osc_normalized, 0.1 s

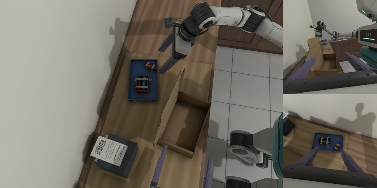R 625 -177 146, 45 10 -89, 18 -98 -2, 97. L 469 181 179, -5 -99 -13, -100 6 0, 128. Base. Camera 523 367 917, 16 -44 -89, -97 -25 -5

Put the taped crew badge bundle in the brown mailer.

[0.081, 0.065, -0.088, -0.013, 0.049, -0.005, -0.52, 0.000, 0.000, 0.000, 0.000, 0.000, 0.000, -1.00, 0.000, 0.000, 0.000]
